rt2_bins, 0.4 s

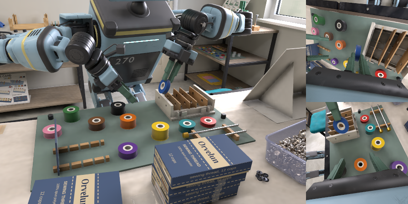R 471 -194 124, 11 64 -76, 99 -16 1, 74. L 460 -35 149, -6 -40 -92, 15 90 -40, 14. Base. Camera 1150 -496 454, -78 45 -44, 49 87 2

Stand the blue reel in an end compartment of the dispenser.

0 173 105 111 72 138 127 84 144 199 124 176 121 128 235 128 128 128
